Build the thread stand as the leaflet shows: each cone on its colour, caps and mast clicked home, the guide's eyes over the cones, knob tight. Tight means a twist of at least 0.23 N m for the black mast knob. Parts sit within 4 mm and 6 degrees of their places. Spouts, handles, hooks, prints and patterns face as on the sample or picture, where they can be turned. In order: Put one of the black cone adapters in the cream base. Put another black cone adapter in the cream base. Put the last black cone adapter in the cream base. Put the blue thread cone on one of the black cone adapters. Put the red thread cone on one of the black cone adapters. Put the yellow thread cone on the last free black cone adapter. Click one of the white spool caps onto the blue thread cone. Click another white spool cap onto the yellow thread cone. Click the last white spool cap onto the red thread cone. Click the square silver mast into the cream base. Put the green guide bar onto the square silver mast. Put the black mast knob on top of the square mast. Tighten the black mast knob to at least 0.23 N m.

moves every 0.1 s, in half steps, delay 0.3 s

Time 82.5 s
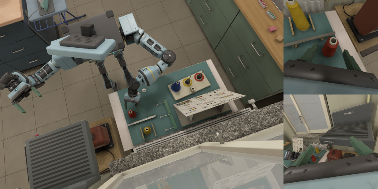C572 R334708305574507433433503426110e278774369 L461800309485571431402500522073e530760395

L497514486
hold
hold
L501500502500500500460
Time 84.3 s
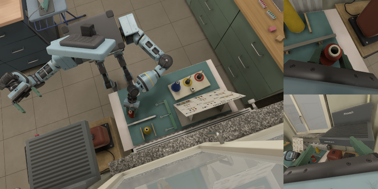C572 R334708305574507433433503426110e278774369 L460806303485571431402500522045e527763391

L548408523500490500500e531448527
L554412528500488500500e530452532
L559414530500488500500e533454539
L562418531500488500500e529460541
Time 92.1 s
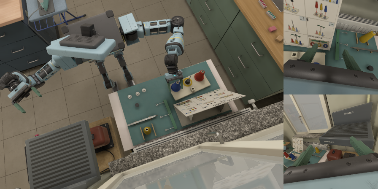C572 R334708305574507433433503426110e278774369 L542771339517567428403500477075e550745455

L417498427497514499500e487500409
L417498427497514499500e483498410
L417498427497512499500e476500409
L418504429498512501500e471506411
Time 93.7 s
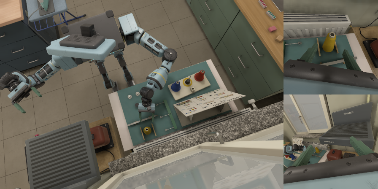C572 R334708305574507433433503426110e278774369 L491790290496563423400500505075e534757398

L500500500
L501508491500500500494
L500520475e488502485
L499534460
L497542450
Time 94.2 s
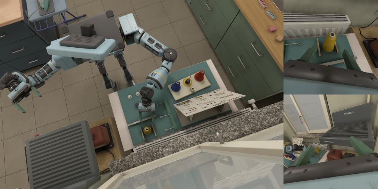C572 R334708305574507433433503426110e278774369 L491790290496563423400500505075e534757398

L498546446
L498544446
L499538454
L498528465
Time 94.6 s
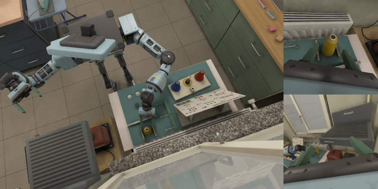C572 R334708305574507433433503426110e278774369 L491797282496563423400500505069e529759393

L498518477497500499500
hold
L502502499
hold
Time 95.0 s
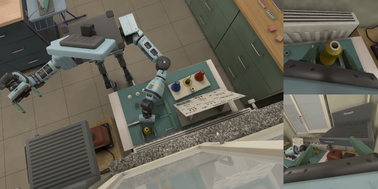C572 R334708305574507433433503426110e278774369 L491805271496563423400500505069e521763385

L500500500500500500460
L500500500500500500460
L500500500500500500460
L500500500500500500460
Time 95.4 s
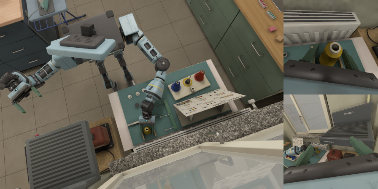C572 R334708305574507433433503426110e278774369 L491806271496563422400500505068e521764385

L500500500500500500490
L500500500500500500490
L500500500500500500490
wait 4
L504472505500498500500
L513446512500496500500e520468508
L531432534500494500500
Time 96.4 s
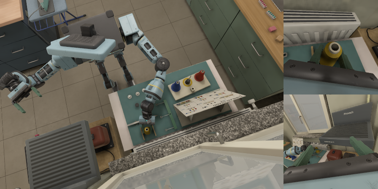C572 R334708305574507433433503426110e278774369 L491806271496563422400500505045e520764385

L549438555500492500500
L564446569501488502500
L569458575501486502500
L570464577500486500500e554478574
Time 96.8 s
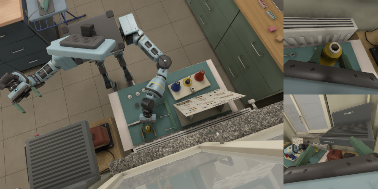C572 R334708305574507433433503426110e278774369 L495795276499563422400501502045e528757391

L572466579500486500500
L574466578500484500500
L574470578502484499500
L572470579502484499500
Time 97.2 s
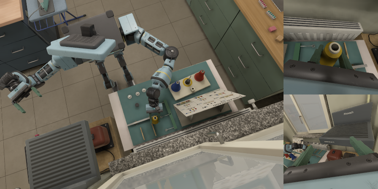C572 R334708305574507434433503426110e278774369 L510786292507562422400500492045e540753407

L573468580500482500500e529478583
L572468579500482500500
L572468579500482500500
L572468579500484500500
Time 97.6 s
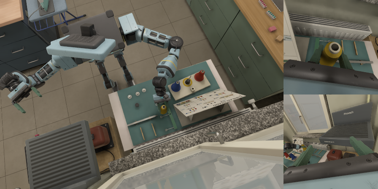C572 R334708305574507434433503426110e278774369 L524780307515563424402500481045e546751420

L572468579500484500500
L572468579500484500500
L572468579500484500500
L572468579500484500500
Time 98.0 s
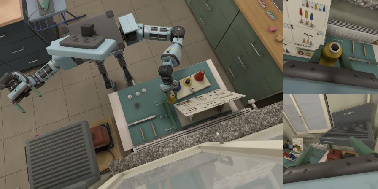C572 R334708305574507433433503426110e278774369 L539773325525563426405500468045e550747438

L572468579502484499500
L572468579502486499500
L570470579500486500500
L570476577500488500500
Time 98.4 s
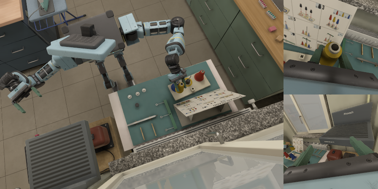C572 R334708305574507434433503426110e278774369 L557765345534563430410500456045e549744460

L566486572500490500500
L548508553500492500500
L528526531
L510522511
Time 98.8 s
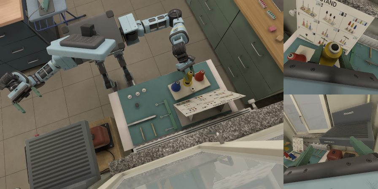C572 R334708305574507433433503426110e278774369 L572759362541563434415500448045e545743474

hold
L500500500
hold
L500504500
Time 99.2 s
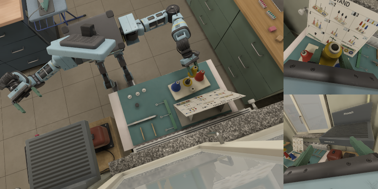C572 R334708305574507433433503426110e278774369 L577763368543563435416500445045e544742479

L500528500
L500556500e499508509
L501578502
L500586500
L498586501
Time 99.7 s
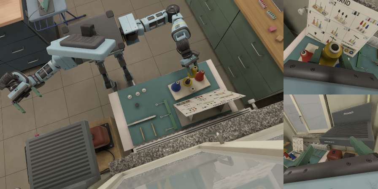C572 R334708305574507433433503426110e278774369 L577765368543563435416500445045e544742479

L498578501
L498566501
L500556500
L500546500
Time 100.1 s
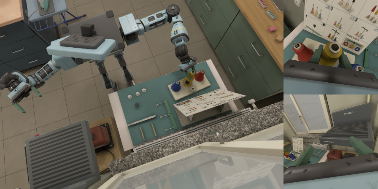C572 R334708305574507433433503426110e278774369 L578785368543563435416501445045e543744479

L500538500
L500532500
L500524500
L498514501
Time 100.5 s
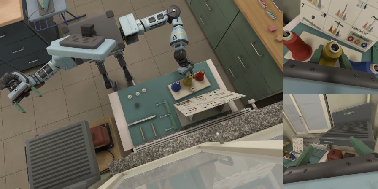C572 R334708305574507433433503426110e278774369 L578796368543563435416501445045e544744478

hold
L501502502501500502500
hold
hold
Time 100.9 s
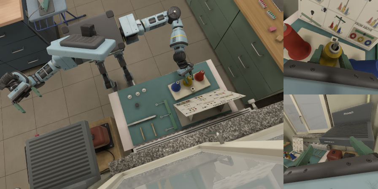C572 R334708305574507433433503426110e278774369 L577801368543562435416501445045e545745477

L500502500500500500517
hold
hold
hold
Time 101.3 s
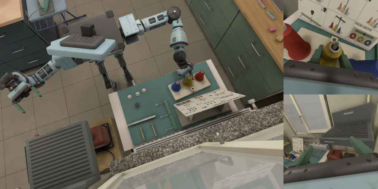C572 R334708305574507433433503426110e278774369 L578801368543562435416500446045e544745477

hold
hold
L489482517
L480460533500504500500e482490545
L480432533500510500500e477492548
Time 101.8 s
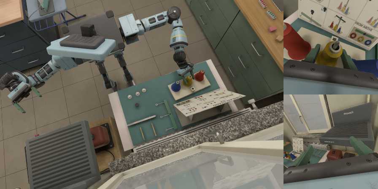C572 R334708305574507433433503426110e278774369 L578801368543562435416500446062e545745477

L488414519502516499478
L502406495502518499500
L510408473503520501500
L485418458501522502500
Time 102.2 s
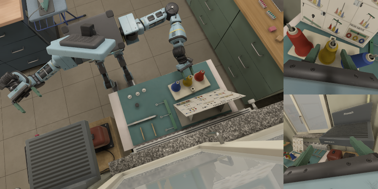C572 R334708305574507433433503426110e278774369 L574788374538563432413501451058e540743486

L454432453500524500500
L423454455502524499500
L404476462502526499500
L397492466500526500500
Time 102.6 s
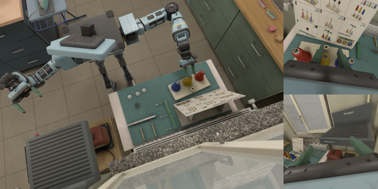C572 R335708305574507433433503426110e278774369 L570770366527563427406500466040e543742481

L396500471500526500500
L393502472500528500500
L393500472502530499500
L393500472503530501500
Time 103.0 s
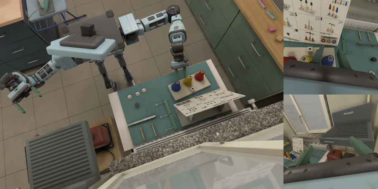C572 R334708305574507433433503426110e278774369 L552767359514564425402501482040e544742477

L393500472501530502500
L393502472500528500500
L393500474502528499500
L393500474502530499500e512502430
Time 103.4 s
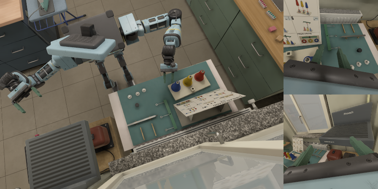C572 R334708305574507433433503426110e278774369 L528767353498565424400501504040e547743470

L394504476501530502500e506498428
L395510478500528500500
L395522484502528499500
L399534489501526502500
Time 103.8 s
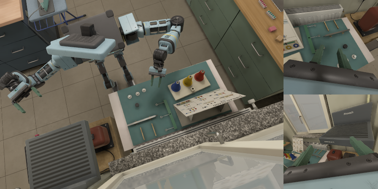C572 R334708305574507433433503426110e278774369 L505767347481566427403501526040e550745456

L407548495501524502500
L415562505500524500500e493522450
L424574512502524499500
L433580515500524500500
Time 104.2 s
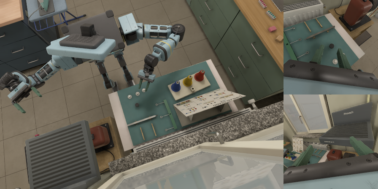C572 R334708305574507433433503426110e278774369 L483773343467566433410501544040e550747440

L440584515501522502500
L446586515503518501500
L451580511500516500500e486540473
L461566503500510500500
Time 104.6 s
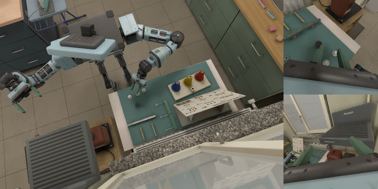C572 R334708305574507433433503426110e278774369 L466789345456567440420501560040e548754431

L475550494500506500500
L488528496
hold
L500500500
